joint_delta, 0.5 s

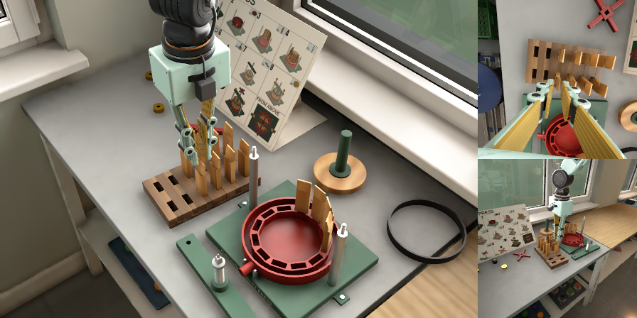R joints -20 40 106 0 34 -64, 740 251 155, 0 0 -100, 99 -11 0, 17. Torso joints 158. Base. Camera 319 -409 906, 44 55 -71, 78 -63 -1

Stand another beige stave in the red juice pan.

R502532508506459494500 B500500500
